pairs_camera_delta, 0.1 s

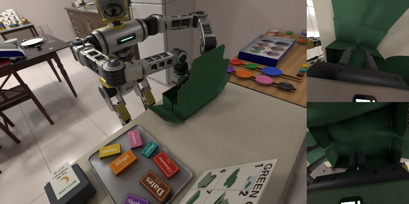R 173 -75 858, 30 62 73, -72 65 -25, 5. L 302 -131 921, 11 77 63, 63 43 -64, 39. Base. Camera 604, -10 -76 -64

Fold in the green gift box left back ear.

R: position x=-19 y=-20 z=-39 rotation rx=+0.1 ry=-0.2 rz=+0.1 grip=+3 | L: position x=+0 y=+5 z=+7 rotation rx=+0.7 ry=-0.4 rz=+0.4 grip=+1 | base forward=+0 left=+0 turn_left=+0.0
